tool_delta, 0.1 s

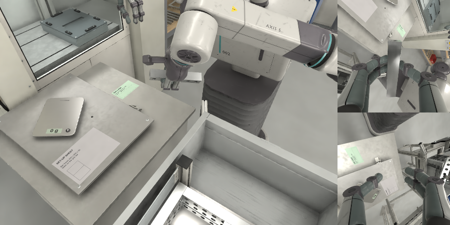R -127 391 818, 26 92 -30, 63 -39 -67, 48, tips 0 -33 145, 12 32 146, -12 32 146. L -3 421 542, -21 79 57, -1 -59 81, 17, tips 0 17 144, 12 -17 146, -12 -18 146. Camera 1529, 0 73 68, 100 0 0

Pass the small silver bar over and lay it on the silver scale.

R495511497496500502501t500500500i500500500m500500500 L523534529491509487485t500477489i500519492m500520492
